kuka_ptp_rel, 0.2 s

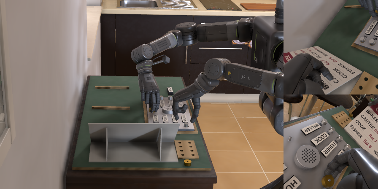R joints 82 24 -89 73 115 -65 -65, 493 -21 47, -1 0 -100, -27 96 0, 24, tips 15 29 124, 25 67 126, 7 71 127, -10 40 66, -22 39 59. L joints 113 84 -110 127 79 -54 22, 402 302 145, 0 0 -100, -91 42 0, 25, tips 15 -19 124, 15 -74 125, 6 -43 74, -10 -40 66, -22 -39 60. Torso joints 283. Base. Camera 608 1760 804, -4 -93 -37, -100 3 3

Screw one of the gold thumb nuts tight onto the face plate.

R: PTP_REL {A1 -0.06, A2 -2.37, A3 0.37, A4 -2.66, A5 -0.16, A6 -0.34, A7 -0.19}
R: GRIP(20.0)
R: SET_middle({middle_x 0.1, middle_y -1.4, middle_z 0.1})
L: PTP_REL {A1 0.05, A2 0.03, A3 0.03, A4 0.15, A5 -0.08, A6 -0.09, A7 0.14}
